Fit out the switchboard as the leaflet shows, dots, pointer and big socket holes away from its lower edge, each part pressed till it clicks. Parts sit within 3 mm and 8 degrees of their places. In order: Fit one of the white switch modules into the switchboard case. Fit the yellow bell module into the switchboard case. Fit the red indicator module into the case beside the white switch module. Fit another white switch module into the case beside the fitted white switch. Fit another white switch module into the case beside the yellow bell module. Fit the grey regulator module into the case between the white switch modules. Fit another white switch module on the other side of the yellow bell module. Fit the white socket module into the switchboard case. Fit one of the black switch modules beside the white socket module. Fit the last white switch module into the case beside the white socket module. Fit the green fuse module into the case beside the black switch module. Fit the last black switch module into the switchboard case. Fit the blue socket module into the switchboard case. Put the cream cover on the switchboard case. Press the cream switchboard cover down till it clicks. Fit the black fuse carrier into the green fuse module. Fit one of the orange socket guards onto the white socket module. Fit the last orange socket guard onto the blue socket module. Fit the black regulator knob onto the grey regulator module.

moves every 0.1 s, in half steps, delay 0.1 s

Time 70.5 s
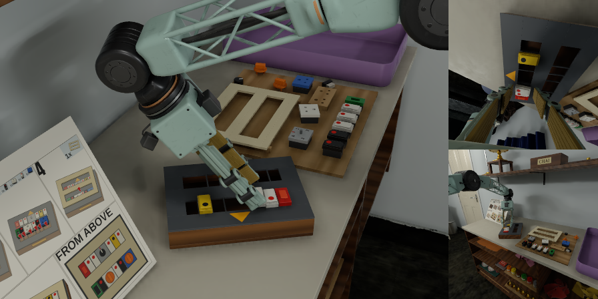C534 R509669466557582508486500599060e572567436

R520486503
R520496503
R511498502
hold
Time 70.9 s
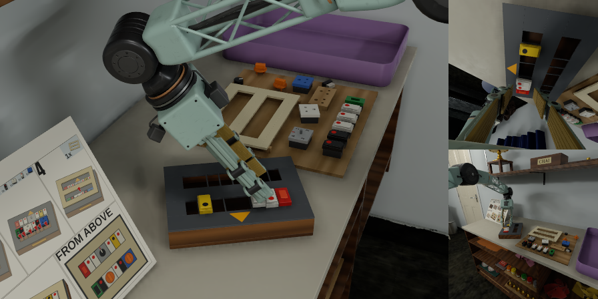C534 R513666467557582508486500599060e573558436

R500500500
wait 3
R500500500500500500460
R500500500500500500460
R500500500500500500460
hold
hold
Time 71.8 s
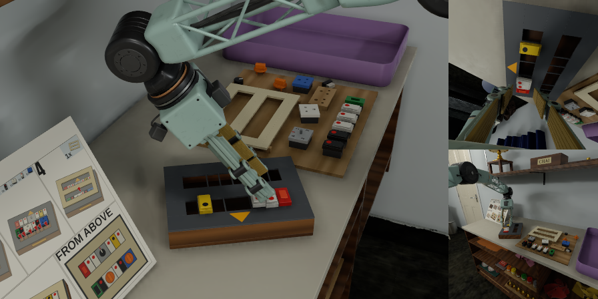C534 R513666467557582508486500599060e574558437

hold
R500500500500500500460
R500500500500500500466
hold
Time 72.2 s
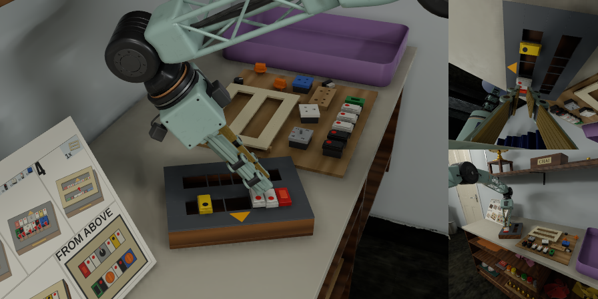C534 R513666467557582508486500599019e574558437

hold
hold
hold
R500502500
R500506500
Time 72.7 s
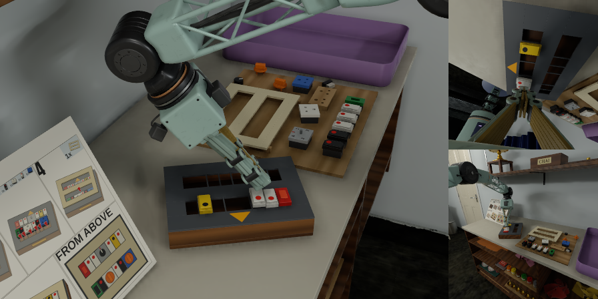C534 R513666467557582508486500599000e574558437

R500510500
R500512500
R500512500
R500512500
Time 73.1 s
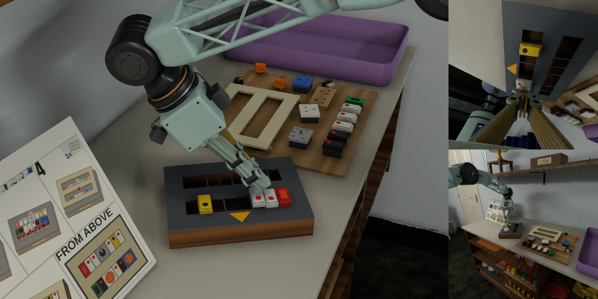C534 R513667467557582508486500599000e573559437

R500512500
R500512500
R502516499
R502518499
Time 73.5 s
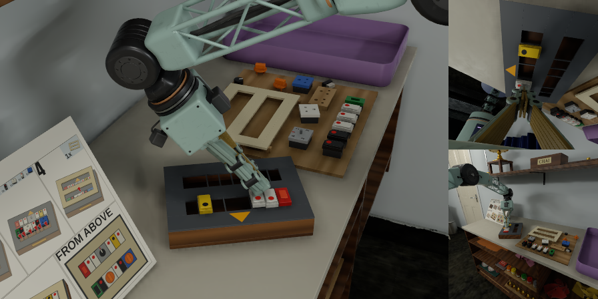C534 R513669467557582508486500599000e573560437

R503520498
R503522498
R500522497
R500526497
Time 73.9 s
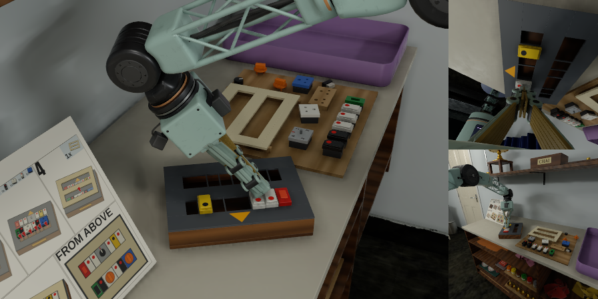C534 R513670467557582508486500599000e573561437

R500532497
R498502501500500500500
R499502498
hold
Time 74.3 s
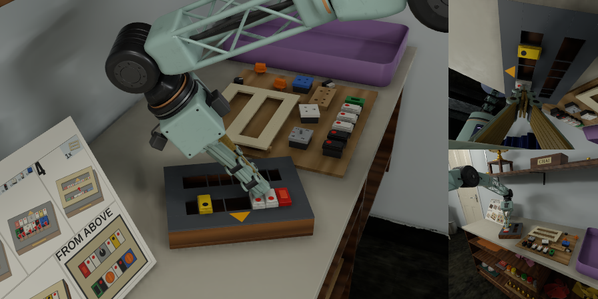C534 R513670467558581508486500599000e573562437

hold
hold
hold
R502496499
R502488499
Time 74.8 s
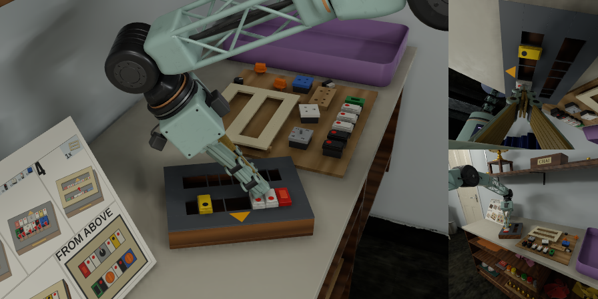C534 R513670467558581508486500599000e573562436

R502488499
hold
hold
R509494513502506503540
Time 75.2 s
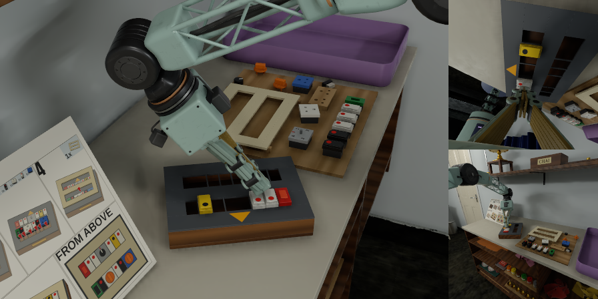C534 R513668467557581508486500599000e573560436

R521486532505514506540
R538482559511530514540
R551486579517544520540
R563486593519556523537
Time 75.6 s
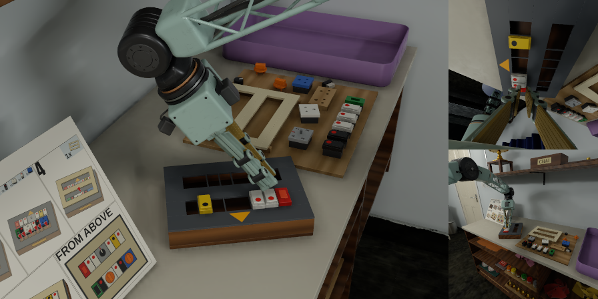C534 R517667473555583506497495600022e576550441

R567490597521562525500
R569492601522566523500
R567492597522566523500
R566494596519566523500
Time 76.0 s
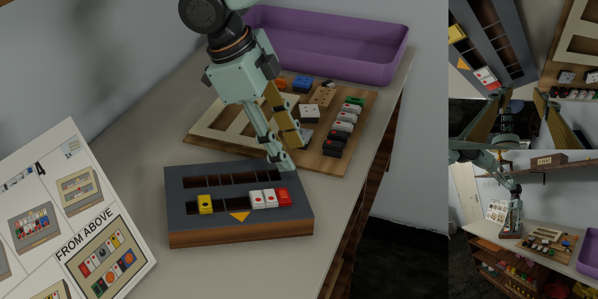C534 R531665493543590499540482590059e589528457

R566496593518564521500
R565498591517566520500
R562500591517566517500
R562500591516568518500
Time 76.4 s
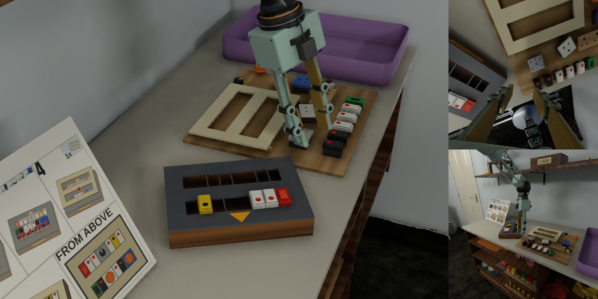C534 R545665512527596495580481558059e604512471

R562504588515568517500
R564504587515568517500
R563508585513566515500
R558510582513564515500
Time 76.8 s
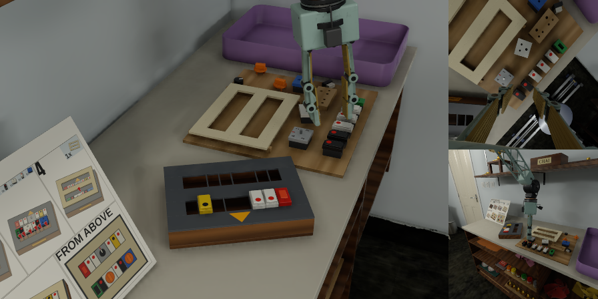C534 R558666531513599495599488510059e618503483

R552512574511558514500
R542518556508546511500
R528518539508530507500
R511520519505516504500
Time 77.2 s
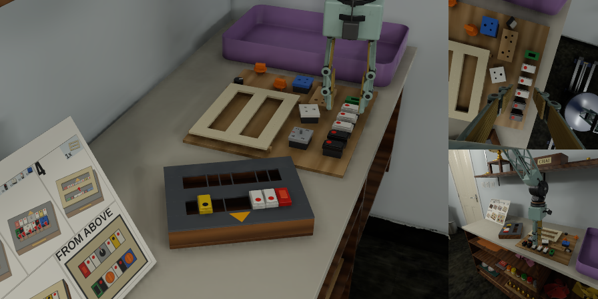C534 R569668546501600498595498468059e629499492

R502518506
R500514500
hold
R500502500
